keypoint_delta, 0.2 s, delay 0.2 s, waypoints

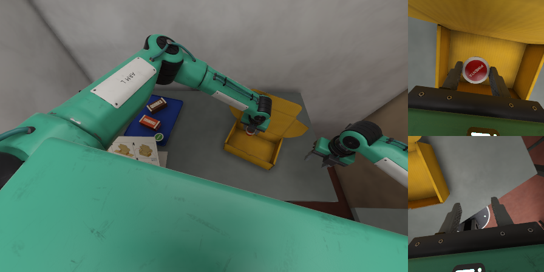R 441 620 233, -1 100 1, 87 1 -49, 55. L 225 678 418, 9 98 17, 88 0 -47, 49. Base. Camera 817, 0 87 49, 100 0 0

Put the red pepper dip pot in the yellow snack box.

R499500500502500500502499501 L546574504497499503506500499 B500501500
